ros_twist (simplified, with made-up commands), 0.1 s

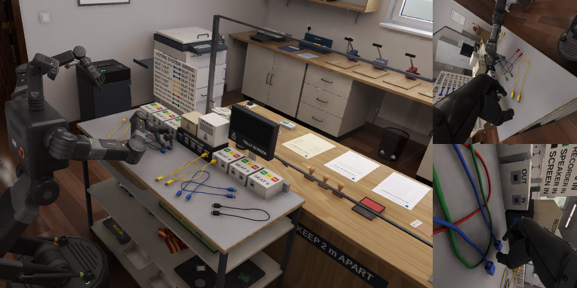R 641 -112 884, 11 -70 -71, 99 15 0, 17, tips 15 24 124, 16 69 126, 6 43 74, -10 40 66, -21 39 60. L 504 399 1073, 34 0 -94, 0 100 0, 20, tips 15 -22 124, 15 -71 126, 6 -43 74, -10 -40 66, -21 -39 60. Base. Camera -457 -1571 1941, 62 61 -49, 73 -67 9

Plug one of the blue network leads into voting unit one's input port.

right_twist: {linear: {x: 0.001, y: 0.002, z: -0.026}, angular: {x: 0.00, y: 0.00, z: 0.00}}
right_gripper: {position: 0.017}
right_thumb: {thumb_x: 0.000, thumb_y: 0.000, thumb_z: 0.000}
right_index: {index_x: 0.000, index_y: 0.000, index_z: 0.000}
right_middle: {middle_x: 0.000, middle_y: 0.000, middle_z: 0.000}
right_ring: {ring_x: 0.000, ring_y: 0.000, ring_z: 0.000}
right_little: {little_x: 0.000, little_y: 0.000, little_z: 0.000}
left_twist: {linear: {x: 0.000, y: 0.000, z: 0.000}, angular: {x: 0.00, y: 0.00, z: 0.00}}
left_gripper: {position: 0.020}
left_thumb: {thumb_x: 0.000, thumb_y: 0.000, thumb_z: 0.000}
left_index: {index_x: 0.000, index_y: 0.000, index_z: 0.000}
left_middle: {middle_x: 0.000, middle_y: 0.000, middle_z: 0.000}
left_ring: {ring_x: 0.000, ring_y: 0.000, ring_z: 0.000}
left_little: {little_x: 0.000, little_y: 0.000, little_z: 0.000}
cmd_vel: {linear: {x: 0.000, y: 0.000}, angular: {z: 0.00}}
